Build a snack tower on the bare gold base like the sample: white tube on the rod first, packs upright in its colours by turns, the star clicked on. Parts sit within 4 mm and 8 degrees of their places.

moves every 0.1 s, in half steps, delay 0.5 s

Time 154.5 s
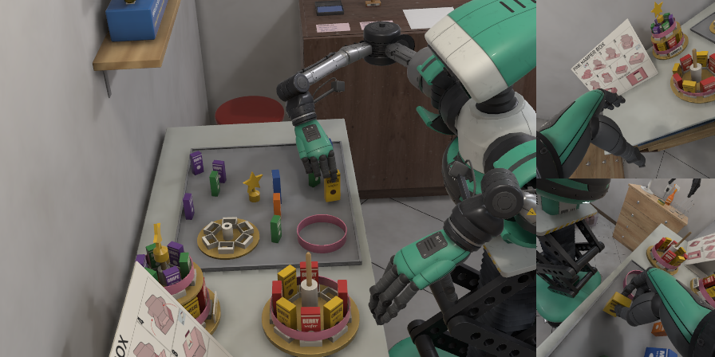C535 R522725580520598504520499402005t519533625i518562625m507544574r490540566l479539559e562682660 L543687434500600500599500514096t515512623i521394624m504394625r487393622l472396602e640677418

R489462375497546501500e436458438
R488470372497546501500e437452427
R489476370497548501500e439446414
R491486371497548501500e446442401
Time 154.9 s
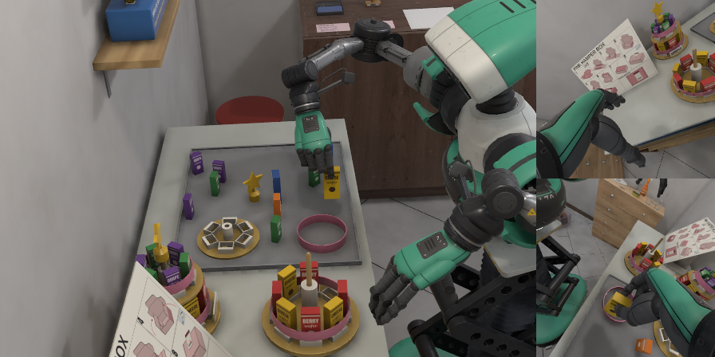C535 R520711560520598499495500400005t519533625i518562625m507544574r490540566l479539559e553677654 L543687434500600500599500514096t515512623i521394624m504394625r487393622l472396602e640677418

R491500371497548503500e453442391
R490516379497544503500e461456387
R493546410497532501500e470480409
R494576448497520501500e478508445
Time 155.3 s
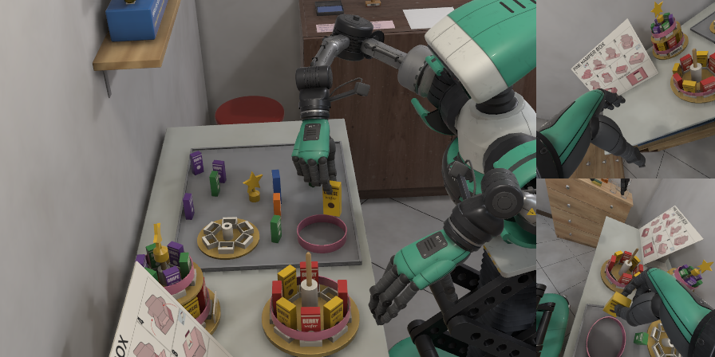C535 R518703533519598492464499407005t519533625i518562625m507544574r490540566l479539559e539668641 L543687434500600500599500514096t515512623i521394624m504394625r487393622l472396602e640677418

R494576479497510501500e484520472
R499568497e489526488
R502538501
hold
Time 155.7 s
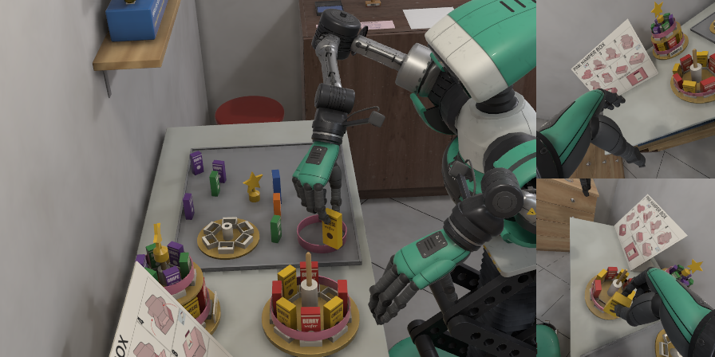C535 R516702507515598485436498423005t519533625i518562625m507544574r490540566l479539559e529657619 L543687434500600500599500514096t515512623i521394624m504394625r487393622l472396602e640677418

hold
hold
R497504501
R495508503
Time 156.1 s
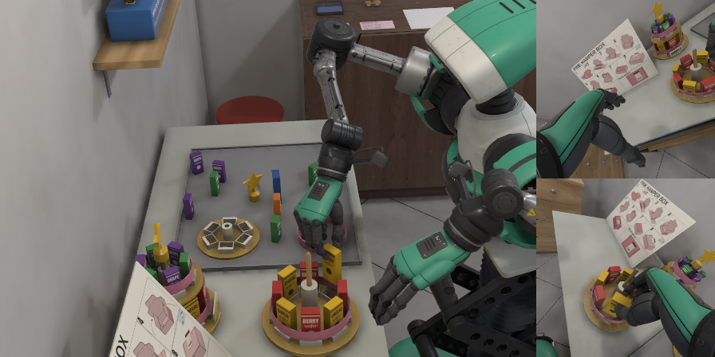C535 R515717499514598483429498429005t519533625i518562625m507544574r490540566l479539559e526660610 L543687434500600500599500514096t515512623i521394624m504394625r487393622l472396602e640677418

R496514501
R498518499
R500520500
R501520503
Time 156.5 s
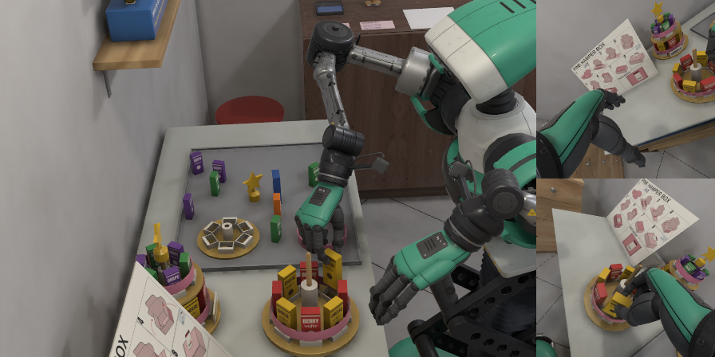C535 R516718499514598483429497430005t519533625i518562625m507544574r490540566l479539559e525660610 L543687434500600500599500514096t515512623i521394624m504394625r487393622l472396602e640677418

R499516502
R500512500
R500508500
hold
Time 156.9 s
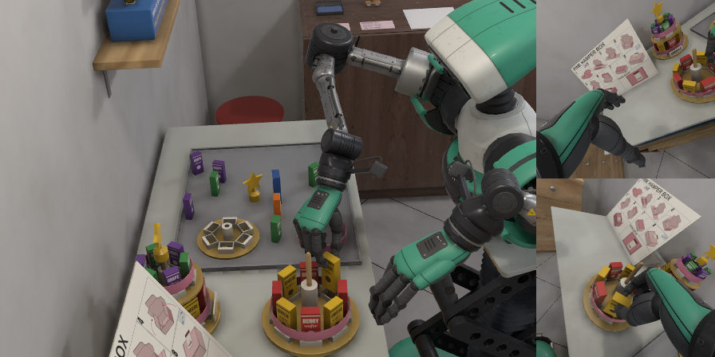C535 R515721499513598483429497430005t519533625i518562625m507544574r490540566l479539559e525662610 L543687434500600500599500514096t515512623i521394624m504394625r487393622l472396602e640677418

R500504500
R500506500
R500510500
R500514500
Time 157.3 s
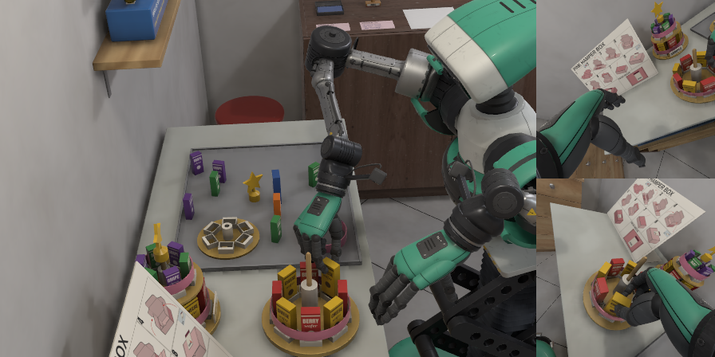C535 R515725500514598483429497430005t519533625i518562625m507544574r490540566l479539559e524664610 L543687434500600500599500514096t515512623i521394624m504394625r487393622l472396602e640677418

R500518500
R500518500
hold
hold
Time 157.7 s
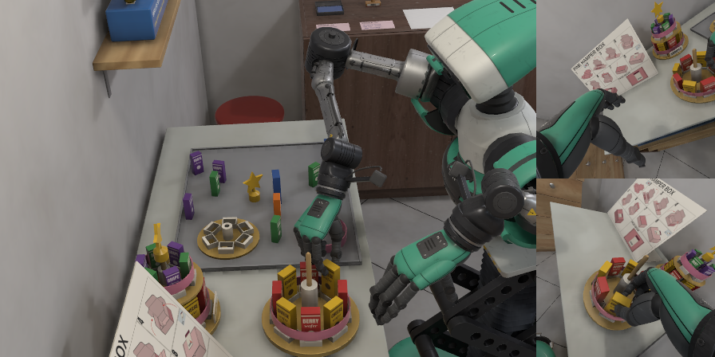C535 R515726499513598483429497430005t520533625i518562625m507544574r490540566l479539559e524664610 L543687434500600500599500514096t515512623i521394624m504394625r487393622l472396602e640677418

hold
R499502502
R499498502e502492501
R500498500
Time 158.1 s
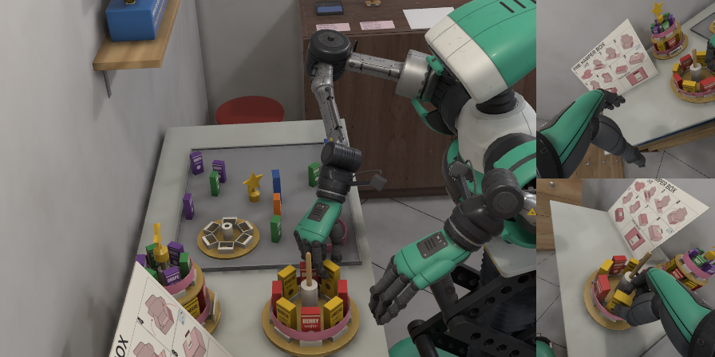C535 R515728499513598483429497430004t520533625i518562625m507544574r490540566l479539559e524666610 L543687434500600500599500514096t515512623i521394624m504394625r487393622l472396602e640677418

hold
R502502501
R502502501
R500504500
R500506500
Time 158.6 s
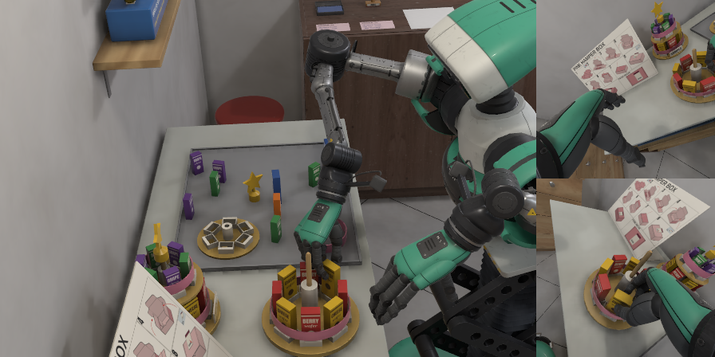C535 R515728500513598483429497430005t520533625i518562625m507544574r490540566l479539559e524666610 L543687434500600500599500514096t515512623i521394624m504394625r487393622l472396602e640677418

R500506500
hold
hold
R500500500
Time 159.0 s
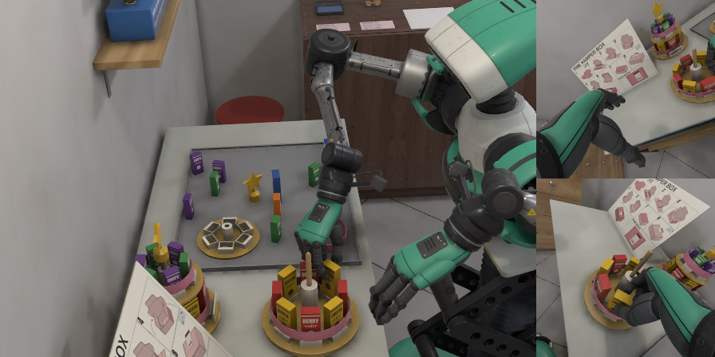C535 R515729500513598483429497430005t520533625i518562625m507544574r490540566l479539559e524665609 L543687434500600500599500514096t515512623i521394624m504394625r487393622l472396602e640677418

R500498500
R500498500
R501498498
R503500499
R503502499
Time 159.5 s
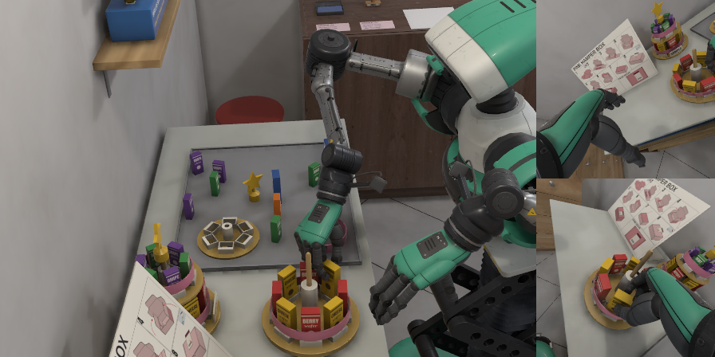C535 R515729499513598483429497430004t520533625i518562625m507544574r490540566l479539559e524665609 L543687434500600500599500514096t515512623i521394624m504394625r487393622l472396602e640677418

R500506500
R500506500
R500506500
hold
hold
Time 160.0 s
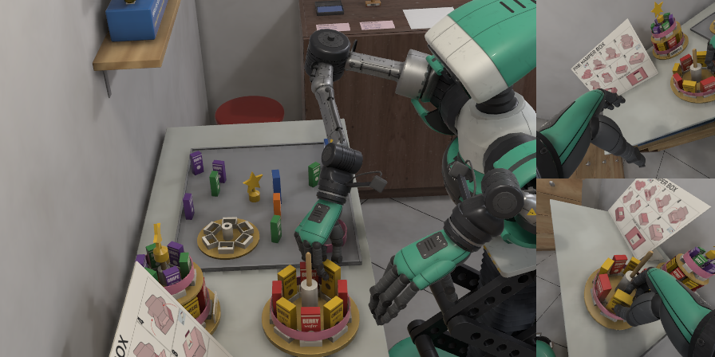C535 R515729499513598483429497430004t520533625i518562625m507544574r490540566l479539559e524665609 L543687434500600500599500514096t515512623i521394624m504394625r487393622l472396602e640677418

R500500500t497500500
R499494502t496501500
R500494500
Rt498504499
Rt501507499
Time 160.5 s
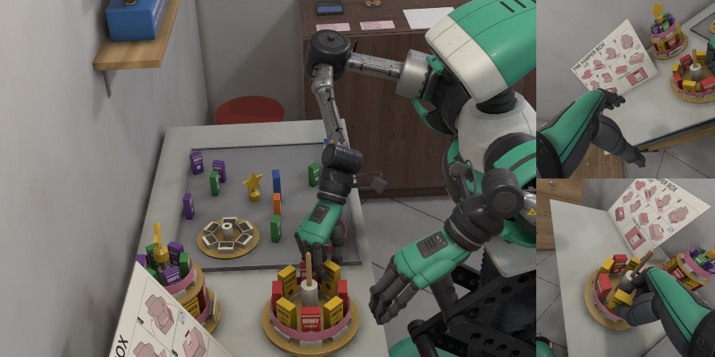C535 R515729499513598483429497430005t520533625i518562625m507544574r490540566l479539559e524666609 L543687434500600500599500514096t515512623i521394624m504394625r487393622l472396602e640677418

Rt502509498
hold
hold
R500494500
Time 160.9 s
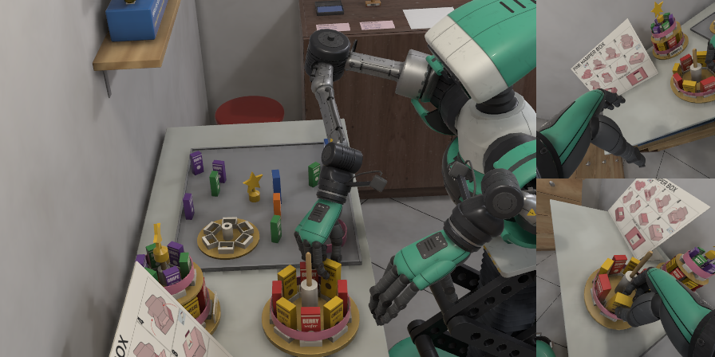C535 R515728499513598483429497430006t516531625i518561625m507544574r490540566l479539559e524665609 L543687434500600500599500514096t515512623i521394624m504394625r487393622l472396602e640677418

R500488500500502500500
R500482500501508496500
R500476500503516490500
R501474498504520489500
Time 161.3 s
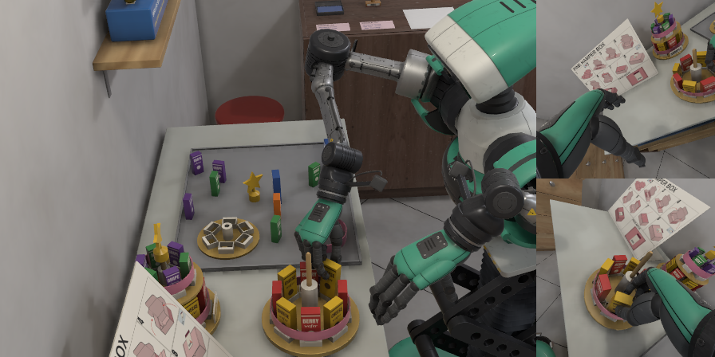C535 R515728499513598483429497430005t517533625i518562625m507544574r490540566l479539559e524665609 L543687434500600500599500514096t515512623i521394624m504394625r487393622l472396602e640677418

R503478499504520489500e502482486
R503486499502514492500e502484492
R500490500501508496500
hold
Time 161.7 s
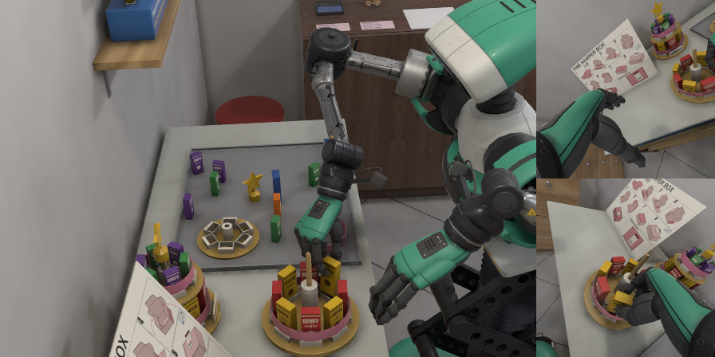C535 R515726499515597483426499432005t517533625i518562625m507544574r490540566l479539559e524664609 L543687434500600500599500514096t515512623i521394624m504394625r487393622l472396602e640677418

hold
hold
R502504501497496503500
R504508501496492507500
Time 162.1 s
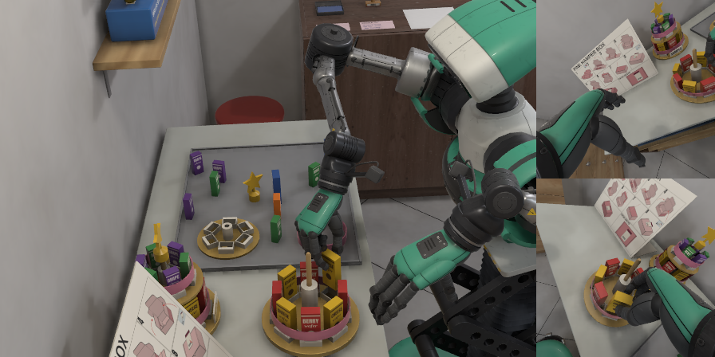C535 R516722499519597483419506442005t517533625i518562625m507544574r490540566l479539559e524661607 L543687434500600500599500514096t515512623i521394624m504394625r487393622l472396602e640677418

R503514503496494505500
R502518501
R500520500
R500520500
R500514500
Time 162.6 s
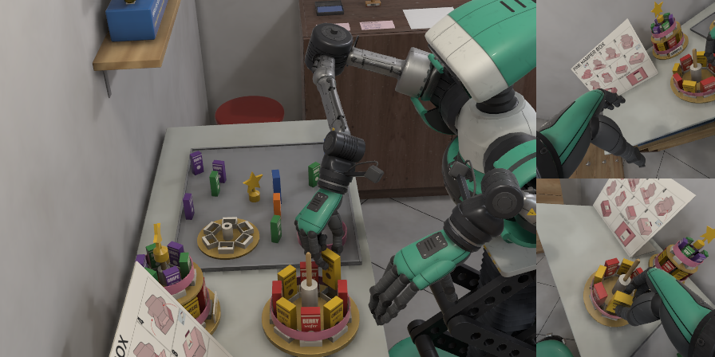C535 R515722499519597482419505442005t517533625i518562625m507544574r490540566l479539559e525661607 L543687434500600500599500514096t515512623i521394624m504394625r487393622l472396602e640677418

R502510501
hold
hold
hold
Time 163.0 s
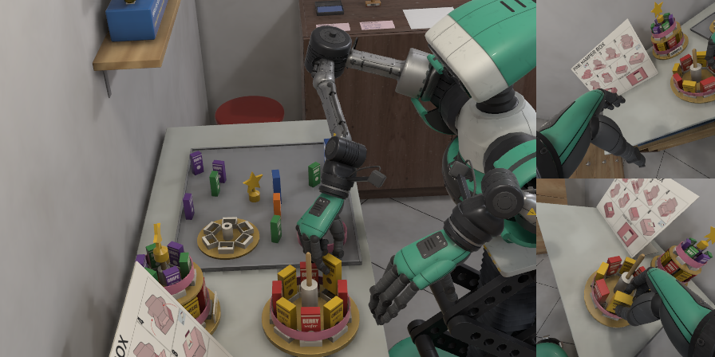C535 R516725499517597481420502439005t517533625i518562625m507544574r490540566l479539559e524663608 L543687434500600500599500514096t515512623i521394624m504394625r487393622l472396602e640677418

R498500499
R498502499
R500504500
R500504500
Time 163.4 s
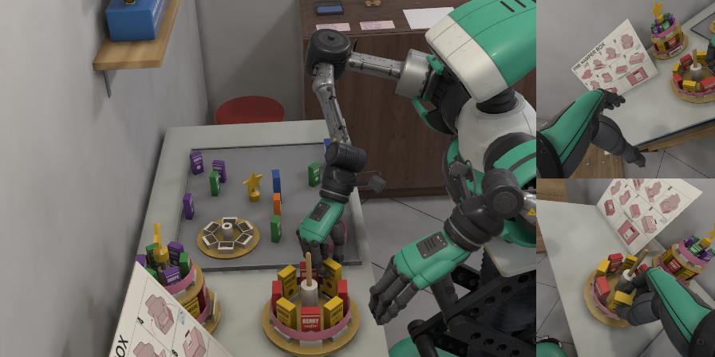C535 R516728499517597481420502439005t517533625i518562625m507544574r490540566l479539559e524665608 L543687434500600500599500514096t515512623i521394624m504394625r487393622l472396602e640677418

R500506500
R500506500
hold
hold
hold
